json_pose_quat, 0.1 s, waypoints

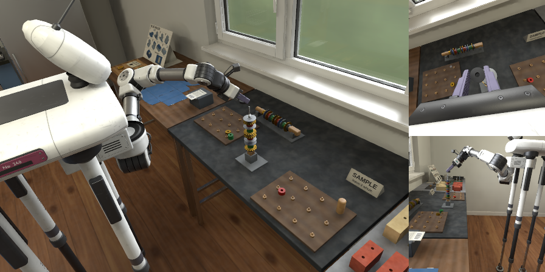R 726 31 326, 70 2 -71, 3 -100 0, 32. Base. Camera 167 -838 902, 31 75 -58, 88 -47 -13
{"arm": {"position": [0.726, 0.031, 0.326], "rotation": [0.008, -0.924, -0.012, -0.381], "gripper": 0.032}, "base": [0.000, 0.000, 0.000]}

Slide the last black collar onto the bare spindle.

{"arm": {"position": [0.735, 0.006, 0.324], "rotation": [0.005, -0.924, -0.007, -0.382], "gripper": 0.028}}
